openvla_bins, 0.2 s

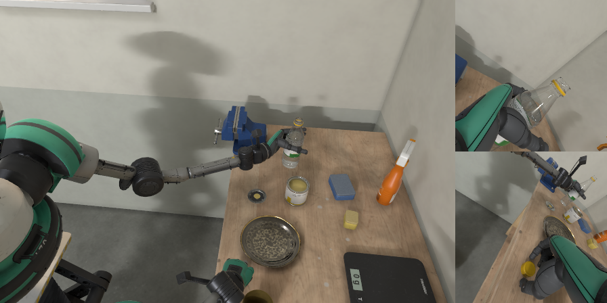R 8 364 898, 1 75 66, 25 -64 73, 26, tips 15 18 124, 15 75 125, 7 44 74, -10 40 66, -21 39 59. L 267 -37 1183, 99 11 -6, -12 69 -72, 94, tips 15 7 124, 21 -104 125, 4 -100 126, -12 -101 122, -28 -102 104. Camera 888, 0 -74 -67

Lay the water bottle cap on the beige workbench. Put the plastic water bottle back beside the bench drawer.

128 121 121 128 128 128 70 128 128 128 128 128 128 128 128 128 128 128 128 128 128 128 128 128 128 128 128 128 249 128 128 128 128 128 128 128 128 128 128 128 128 128 128 128
